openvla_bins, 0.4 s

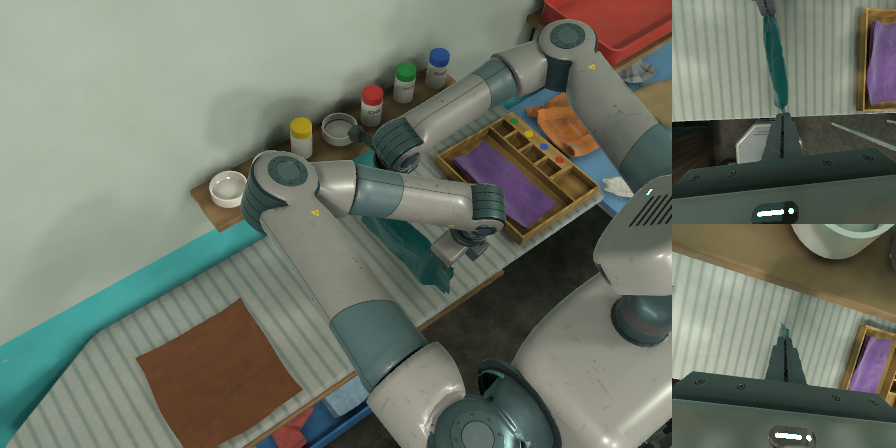R 86 -45 1413, -8 36 93, 74 -61 30, 2. L 215 73 1335, -9 37 92, 74 -60 31, 2. Base. Camera 1312, 2 -57 -82

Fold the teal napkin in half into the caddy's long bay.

127 128 127 128 128 128 2 127 129 127 128 128 128 2 129 125 127
